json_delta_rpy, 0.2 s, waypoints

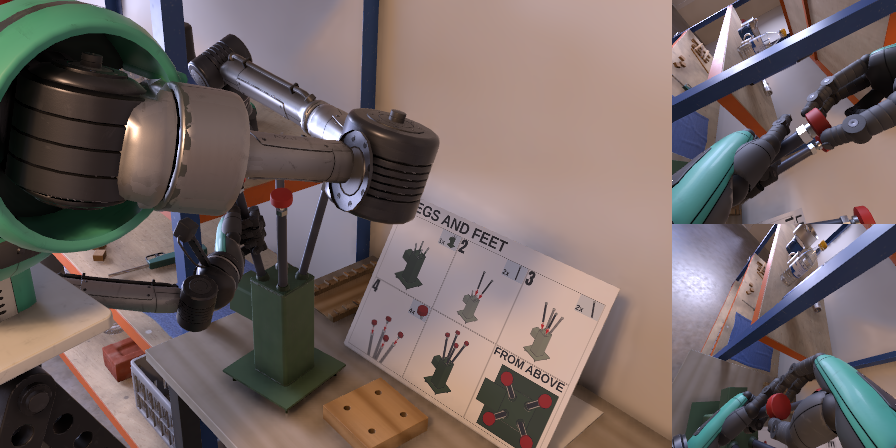R 421 77 391, 14 -16 -98, 53 84 -6, 25, tips 15 27 124, 24 67 125, 6 66 124, -10 40 58, -21 41 52. L 480 47 319, 94 -26 21, -29 -95 10, 0, tips 63 -98 78, 23 -43 56, 5 -45 53, -13 -44 53, -28 -41 61. Base. Camera -284 -741 897, 66 58 -48, 66 -75 1

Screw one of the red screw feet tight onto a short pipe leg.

{"right": {"position": {"x": -2.0, "y": 2.3, "z": -0.3}, "rotation": {"roll": 5.8, "pitch": -3.7, "yaw": -29.7}, "grip": 0.11, "thumb": {"thumb_x": 3.0, "thumb_y": 5.0, "thumb_z": -1.0}, "index": {"index_x": -0.7, "index_y": -2.5, "index_z": 0.0}, "middle": {"middle_x": -1.0, "middle_y": -0.2, "middle_z": 0.0}, "ring": {"ring_x": -0.3, "ring_y": 0.3, "ring_z": -0.2}, "little": {"little_x": 0.3, "little_y": 0.0, "little_z": -0.3}}, "left": {"position": {"x": -1.3, "y": -1.8, "z": -1.6}, "rotation": {"roll": 0.3, "pitch": 1.4, "yaw": 0.4}, "thumb": {"thumb_x": 1.1, "thumb_y": 2.3, "thumb_z": 2.5}, "index": {"index_x": 0.2, "index_y": -1.7, "index_z": -0.1}, "middle": {"middle_x": 0.0, "middle_y": -1.7, "middle_z": -0.6}, "ring": {"ring_x": -0.1, "ring_y": -1.4, "ring_z": -2.1}, "little": {"little_x": -0.1, "little_y": -0.3, "little_z": -1.1}}, "base": {"forward": 0.0, "left": -0.1, "turn_left": 0.0}}
